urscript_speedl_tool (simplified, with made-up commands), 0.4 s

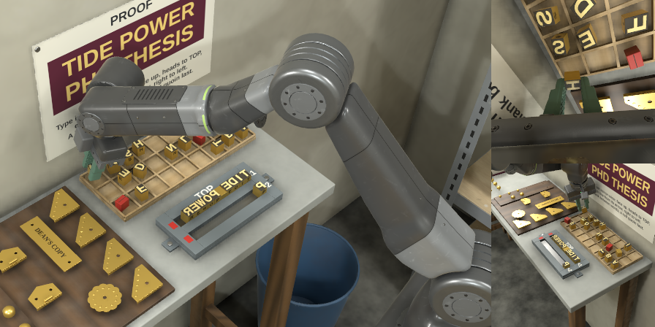R -194 1098 1039, -24 97 8, 46 19 -87, 20. Camera 1149, 6 71 70, 100 -8 0

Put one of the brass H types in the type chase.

speedl(in_tool([0.099, 0.059, -0.064, -0.09, -0.01, -0.10]), a=5)
rq_move(255)
